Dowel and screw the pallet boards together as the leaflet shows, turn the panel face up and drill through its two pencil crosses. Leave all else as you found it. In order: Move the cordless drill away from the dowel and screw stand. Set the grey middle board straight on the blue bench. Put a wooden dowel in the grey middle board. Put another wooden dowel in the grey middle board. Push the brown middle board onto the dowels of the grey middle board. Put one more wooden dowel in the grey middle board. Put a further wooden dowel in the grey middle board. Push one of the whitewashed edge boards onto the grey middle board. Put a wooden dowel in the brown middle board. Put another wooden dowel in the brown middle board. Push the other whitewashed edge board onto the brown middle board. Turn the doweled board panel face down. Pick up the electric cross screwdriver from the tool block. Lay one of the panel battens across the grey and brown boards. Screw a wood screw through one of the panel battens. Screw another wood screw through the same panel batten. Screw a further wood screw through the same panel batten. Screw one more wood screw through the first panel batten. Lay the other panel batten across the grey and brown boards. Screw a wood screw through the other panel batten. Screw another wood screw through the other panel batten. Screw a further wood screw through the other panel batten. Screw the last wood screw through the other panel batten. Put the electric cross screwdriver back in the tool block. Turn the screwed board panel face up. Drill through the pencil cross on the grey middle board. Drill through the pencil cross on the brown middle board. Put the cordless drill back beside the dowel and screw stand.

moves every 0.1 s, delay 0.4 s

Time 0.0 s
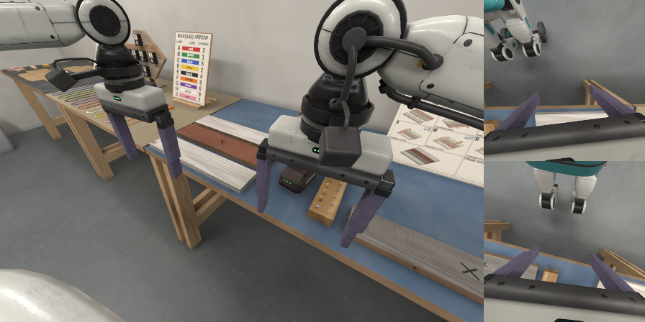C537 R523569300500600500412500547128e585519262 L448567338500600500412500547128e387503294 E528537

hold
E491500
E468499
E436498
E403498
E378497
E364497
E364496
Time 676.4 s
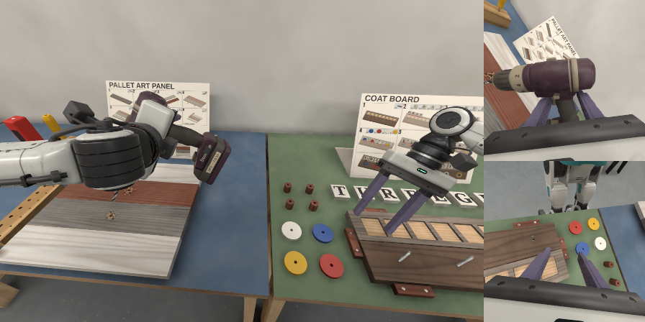C540 R580606318460587471416477548070e624546264 L454560356491540591544420539059e386534282 E500540

hold
hold
hold
hold
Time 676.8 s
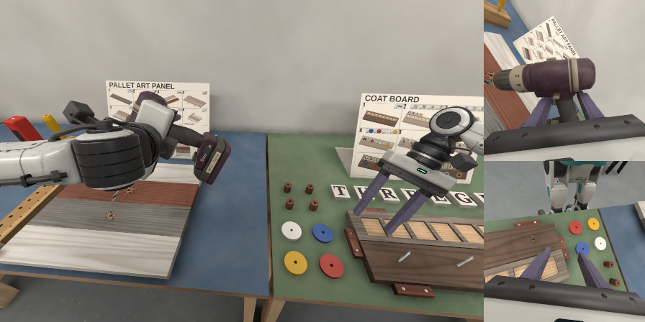C540 R580606318460587471416477548070e624546264 L454560356491540591544420539059e386534282 E500540

hold
hold
hold
hold
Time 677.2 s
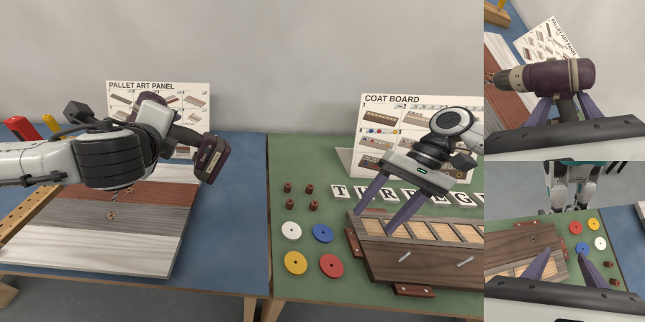C540 R580606318460587471416477548070e624546264 L454560356491540591544420539059e386534282 E500540

hold
L478496499499497505500
L454498499497494510500
L442498499497492512500
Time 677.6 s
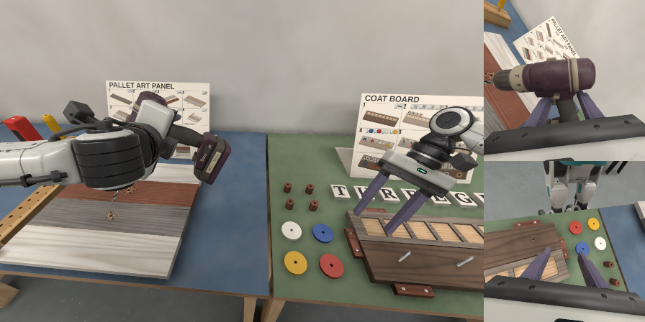C540 R580606318460587471416477548070e624546264 L454560356491540591544420539059e386534282 E500540

L445498498498492511500
L447497499498491512500e483497480
L447498499497491512500e487495482
L446498499497491512500e489498483
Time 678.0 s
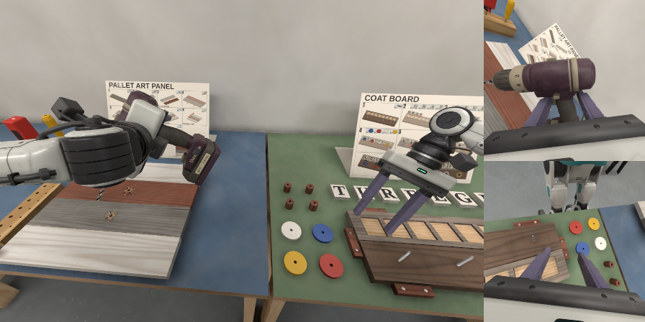C540 R580606318460587471416477548070e624546264 L444561356484541590549424543059e382533278 E500540

L447498499497491512500e488502483
L447499499497491512500e491501485
L448499499498490511500e492501487
L448499499497490511500e494501489
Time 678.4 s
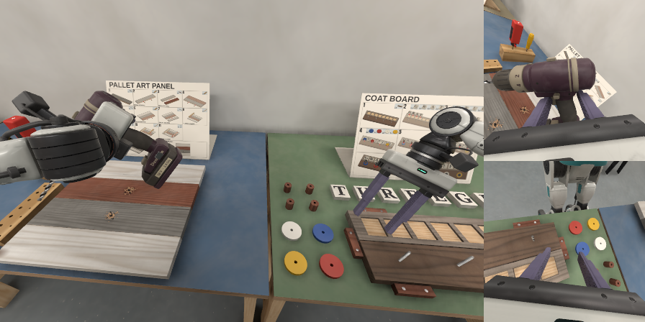C540 R580606318460587471416477548070e624546264 L420562356466540585556436553059e375532269 E500540

L448500498496490512500e495502491
L448500498497490512500e496503492
L448500498497490511500e498502495
L449499498496489511500e499502498
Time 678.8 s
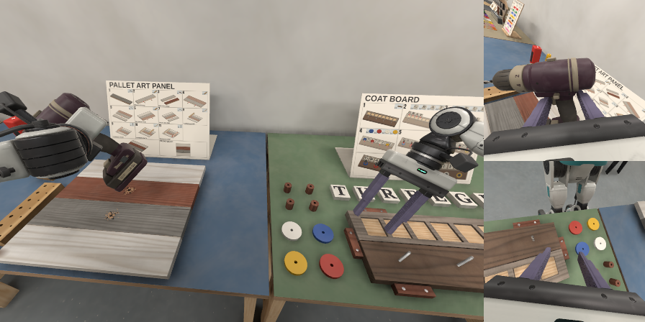C540 R580606318460587471416477548070e624546264 L396564357447536577558449564059e370534262 E500540

L449499497496489511500e500502500
L449500497496490511500e500500499
L449499496496490511500
L450499495496490511500
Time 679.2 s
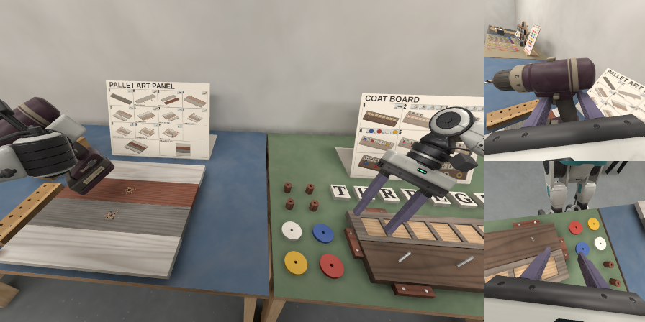C540 R580606318460587471415477548070e624546264 L372566357431530566555463575059e368535258 E500540

L450499495495491511500
L450497495495491511500
L450497493496491510500
L451497493496492510500
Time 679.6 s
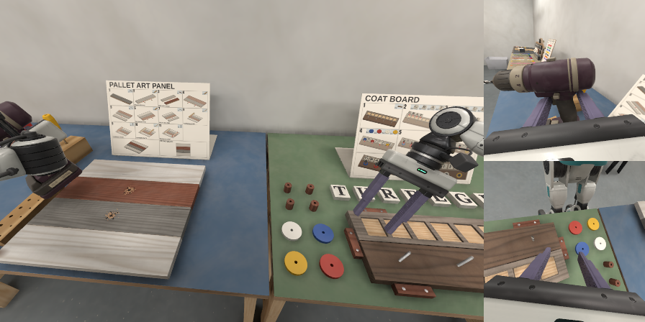C540 R580606319460587471415477548070e624546264 L349569356417522552547475585059e368536257 E500540

L451497493495493510500e504501508
L453497493495493509500
L458499494496494508500
L471507497496496505500
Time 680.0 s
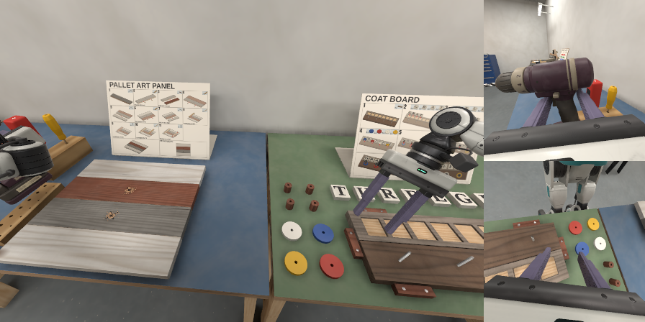C540 R581606318460587471415477548070e624546264 L325570354409512539537486592059e369538259 E500540

L483511499497498503500
L495507500
L500498498
hold
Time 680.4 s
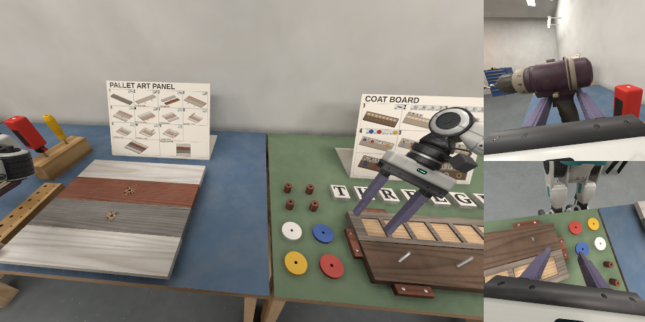C540 R581607319460587471415477548070e624546264 L304572352404503529529495596059e371541263 E500540

hold
hold
hold
L501494499498500502500
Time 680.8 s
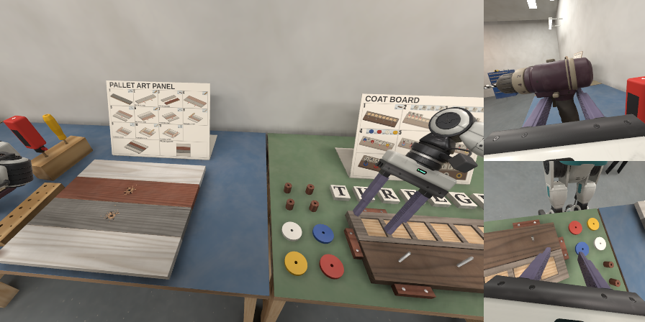C540 R581607318460587471415477548070e624546264 L299577352404502528528497596059e373544266 E500540

hold
L502494500
L502494500499500502500
hold
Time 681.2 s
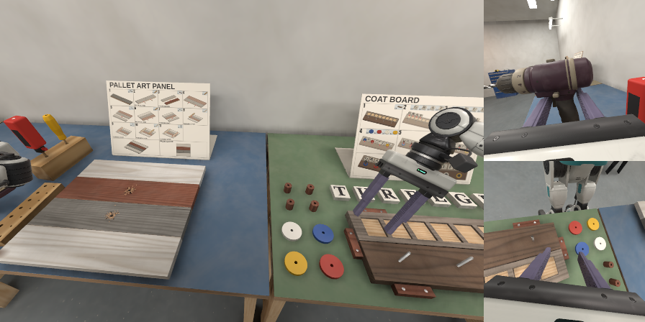C540 R581606318460587471415477548070e624546264 L299577352404502528527497596059e373543266 E500540

hold
hold
hold
hold
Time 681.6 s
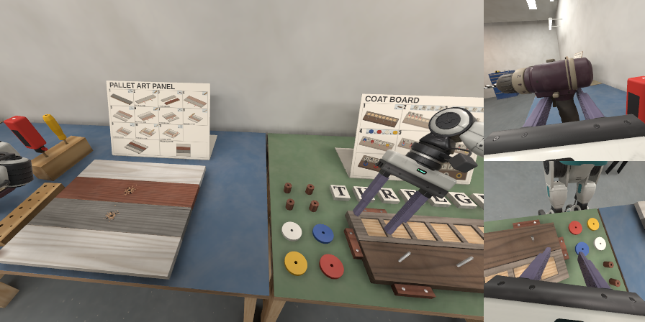C540 R581606319460587471415477548070e624546264 L299577352404501527527498596059e374544266 E500540

hold
hold
hold
hold
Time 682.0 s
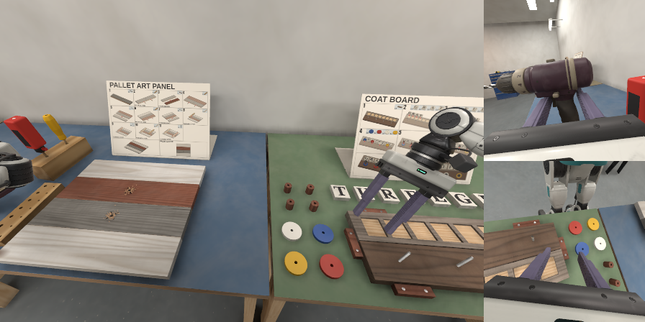C540 R581606319460587471415477548070e624546264 L299577352404501527527498596059e374544266 E500540

hold
hold
hold
hold
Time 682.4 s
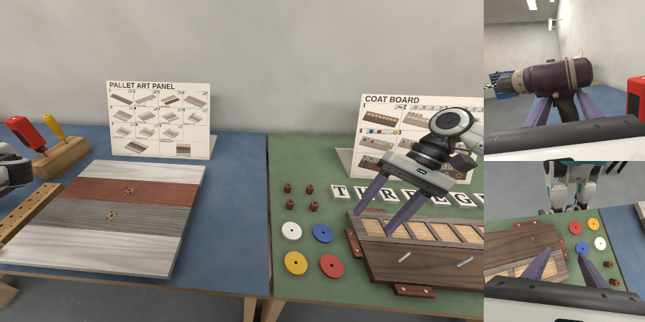C540 R581606319460587471415477548070e624546264 L299577352404501527527498596059e374544266 E500540

hold
hold
hold
hold
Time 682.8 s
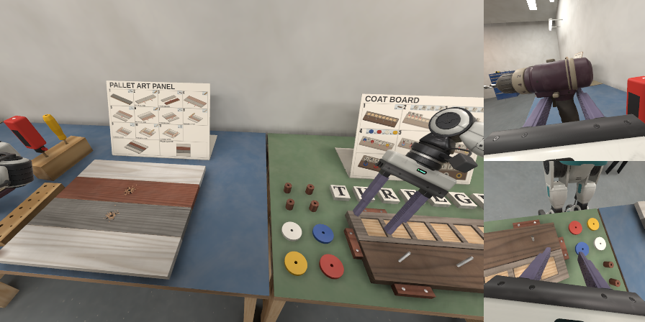C540 R581606318460587471415477548070e624546264 L299577352404501527527498596059e374544266 E500540

hold
hold
hold
hold
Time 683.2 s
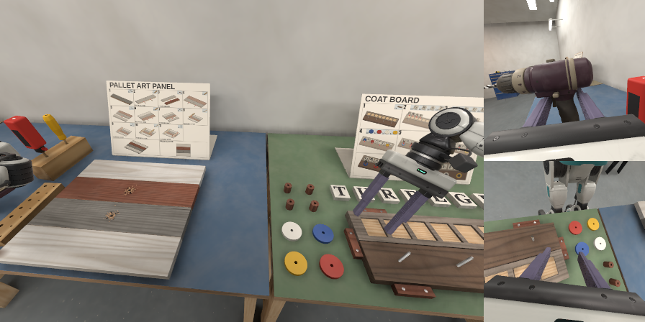C540 R581606318460587471415477548070e624546264 L299577352404501527527498596059e374544266 E500540

hold
hold
hold
hold
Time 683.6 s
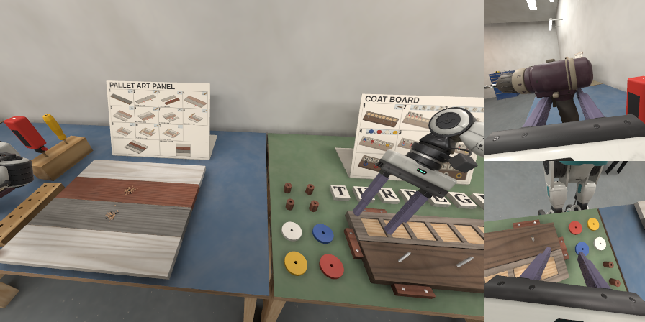C540 R581606318460587471415477548070e624546264 L299577352404501527527498596059e374544266 E500540

hold
hold
hold
hold
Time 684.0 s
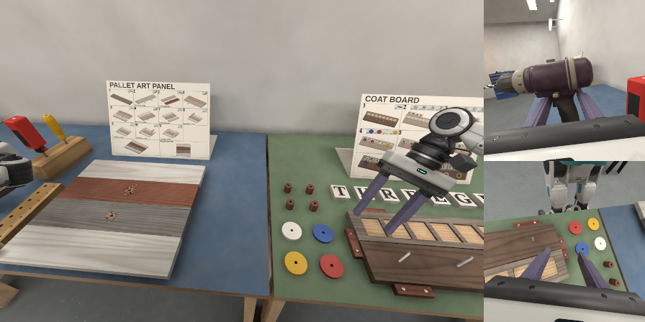C540 R581606318460587471415477548070e624546264 L299577352404501527527498596059e374544266 E500540

hold
hold
hold
hold
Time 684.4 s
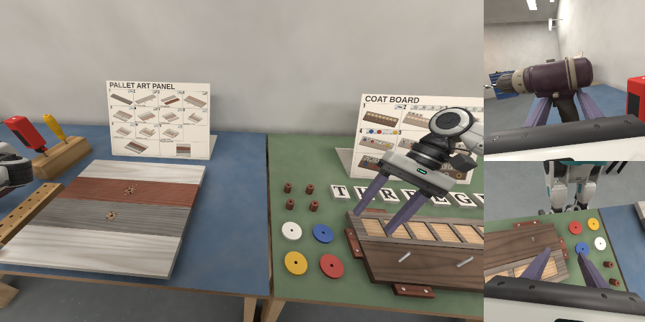C540 R581606318460587471415477548070e624546264 L299577352404501527527498596059e374544266 E500540

hold
hold
hold
hold
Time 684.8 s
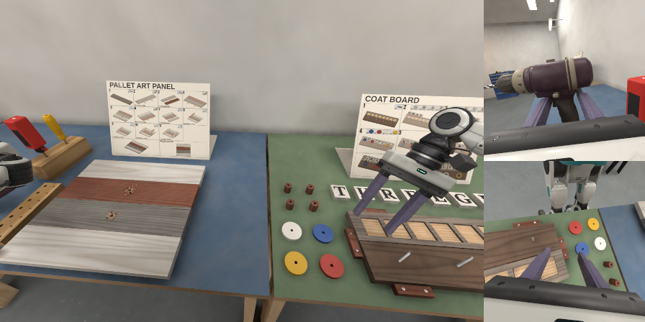C540 R581606319460587471415477548070e624546264 L299577352404501527527498596059e374544266 E500540

hold
hold
hold
hold
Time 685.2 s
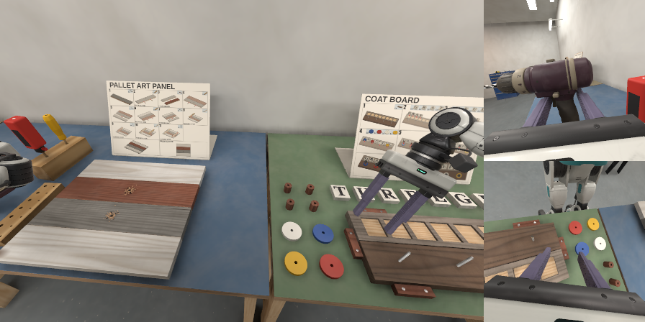C540 R581606318460587471415477548070e624546264 L299577352404501527527498596059e374544266 E500540

hold
hold
hold
hold
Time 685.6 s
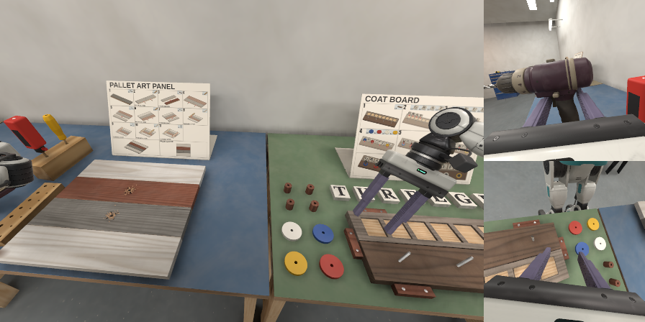C540 R581606318460587471415477548070e624546264 L299577352404501527527498596059e374544266 E500540

hold
hold
hold
hold
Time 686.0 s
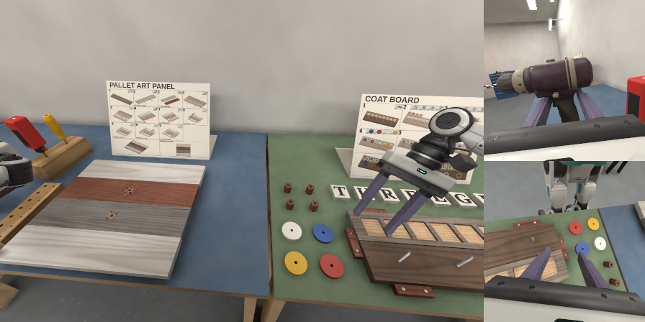C540 R581606318460587471415477548070e624546264 L299577352404501527527498596059e374544266 E500540

hold
hold
hold
hold
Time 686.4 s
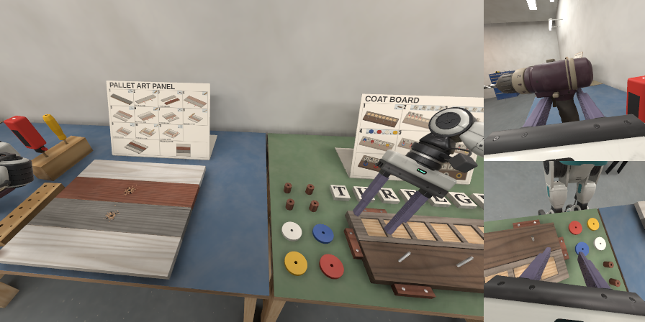C540 R581606319460587471415477548070e624546264 L299577352404501527527498596059e374544266 E500540

hold
hold
hold
hold
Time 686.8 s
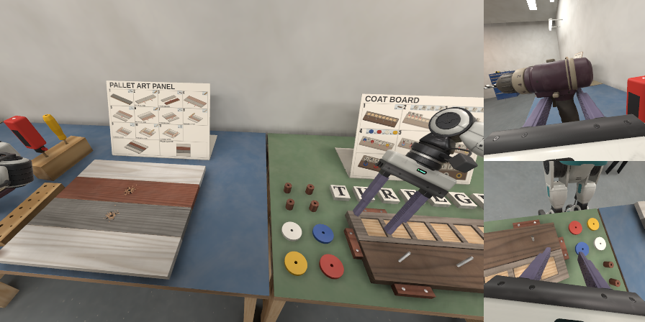C540 R581606318460587471415477548070e624546264 L299577352404501527527498596059e374544266 E500540

hold
hold
hold
hold
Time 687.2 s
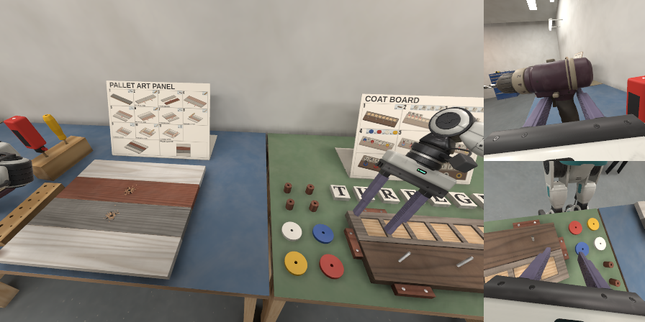C540 R581606318460587471415477548070e624546264 L299577352404501527527498596059e374544266 E500540

hold
hold
hold
hold
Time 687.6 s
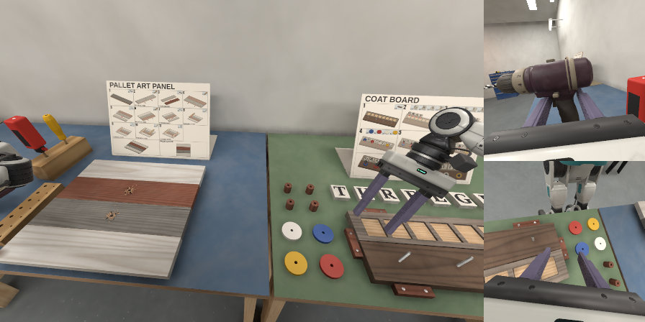C540 R581606318460587471415477548070e624546264 L299577352404501527527498596059e374544266 E500540

hold
hold
hold
hold
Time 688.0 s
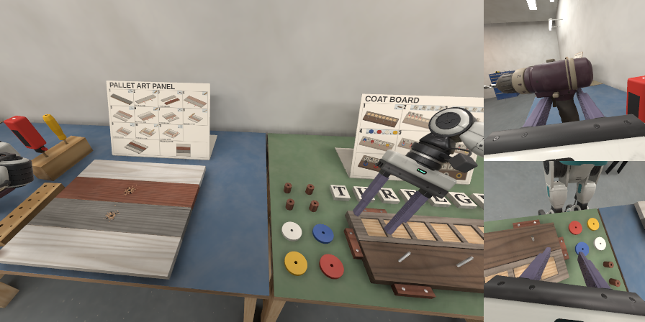C540 R581606318460587471415477548070e624546264 L299577352404501527527498596059e374544266 E500540

hold
hold
hold
hold
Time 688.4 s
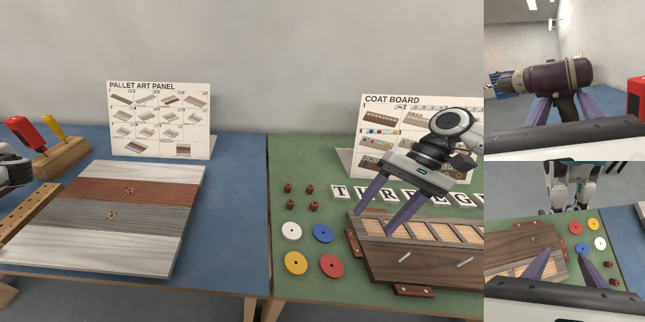C540 R581606318460587471415477548070e624546264 L299577352404501527527498596059e374544266 E500540

hold
hold
hold
hold
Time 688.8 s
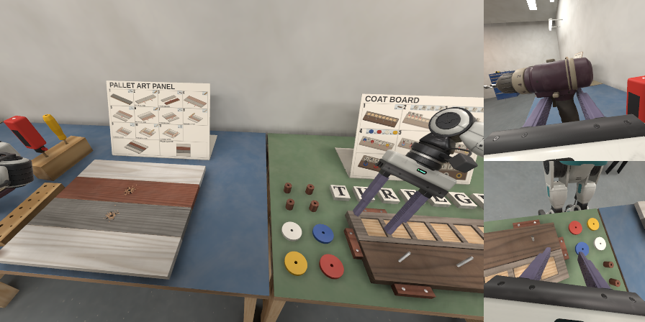C540 R581606319460587471415477548070e624546264 L299577352404501527527498596059e374544266 E500540

hold
hold
hold
hold
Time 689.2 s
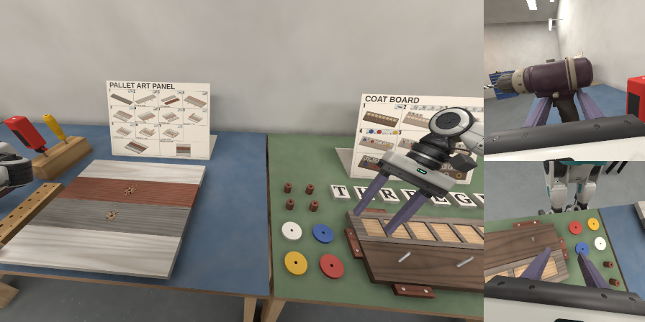C540 R581606318460587471415477548070e624546264 L299577352404501527527498596059e374544266 E500540

hold
hold
hold
hold
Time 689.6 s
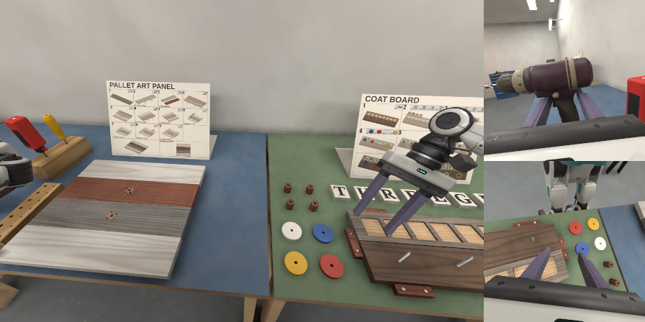C540 R581606318460587471415477548070e624546264 L299577352404501527527498596059e374544266 E500540

hold
hold
hold
hold
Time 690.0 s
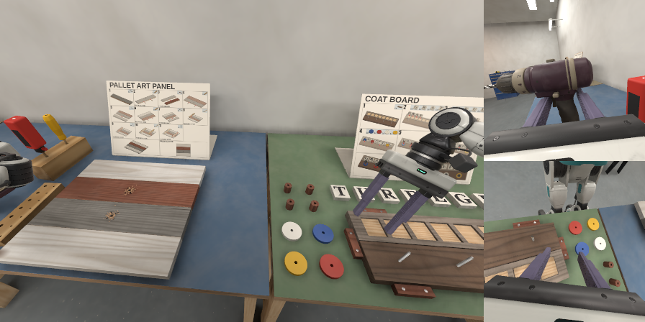C540 R581606318460587471415477548070e624546264 L299577352404501527527498596059e374544266 E500540

hold
hold
hold
hold
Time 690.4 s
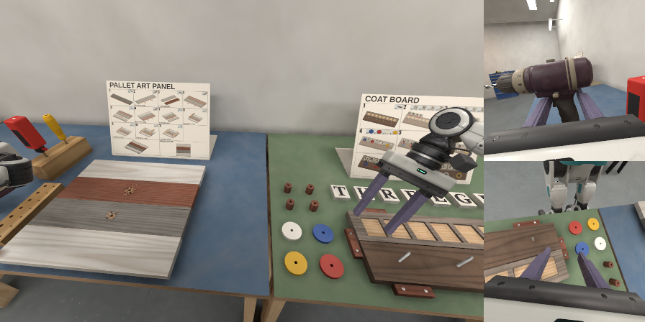C540 R581606318460587471415477548070e624546264 L299577352404501527527498596059e374544266 E500540

hold
hold
hold
hold
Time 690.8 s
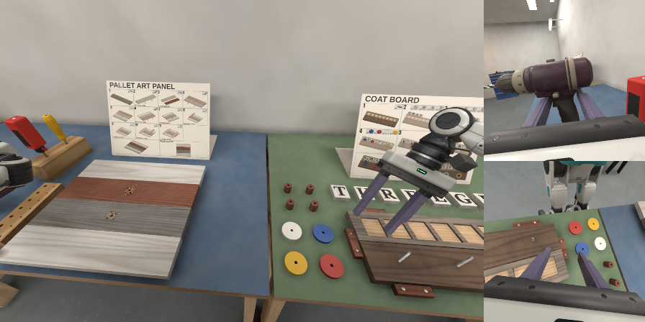C540 R581606319460587471415477548070e624546264 L299577352404501527527498596059e374544266 E500540

hold
hold
hold
hold
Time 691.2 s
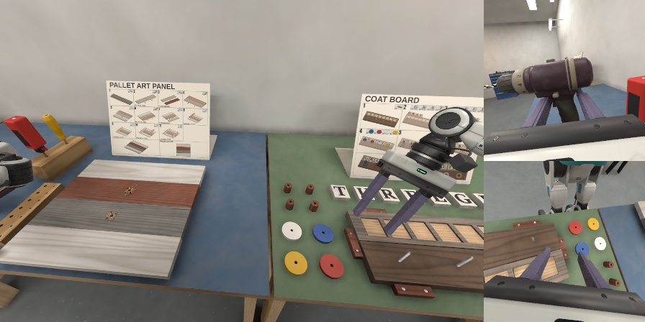C540 R581606318460587471415477548070e624546264 L299577352404501527527498596059e374544266 E500540

hold
hold
hold
hold
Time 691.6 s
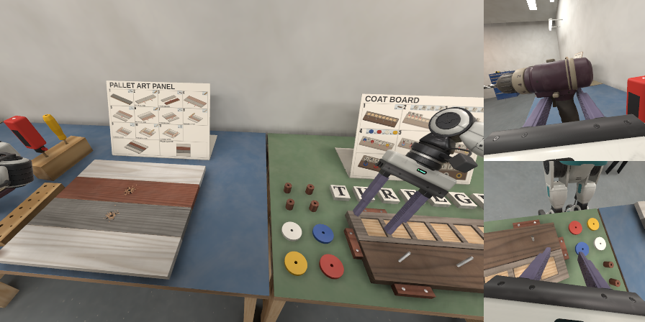C540 R581606318460587471415477548070e624546264 L299577352404501527527498596059e374544266 E500540

hold
hold
L501502499498497502500
L501509498497495502500
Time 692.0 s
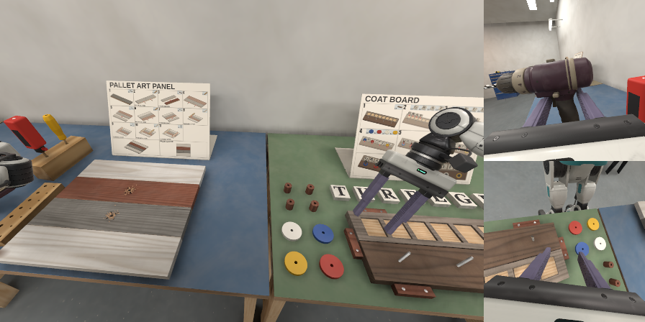C540 R581606318460587471415477548070e624546264 L299577352404501527527498596059e374544266 E500540

L502513499498497502500
L501510499
L501508498
L502506499498500501500
